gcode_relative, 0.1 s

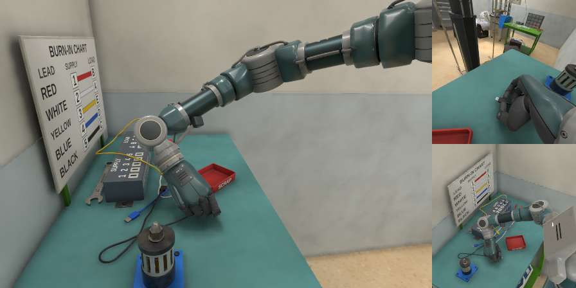R 431 -253 833, -43 -14 -89, -33 94 1, 1, tips 19 35 106, 18 58 108, 6 45 63, -10 43 56, -22 42 51. Base. Camera 516 204 1194, -18 -91 -39, -98 17 4

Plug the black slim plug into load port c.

G91 G1 X0.9 Y-2.6 Z18.0 A-1.0 B-2.3 C-2.5 S0.3
M100 (index) 0.0 1.0 0.0
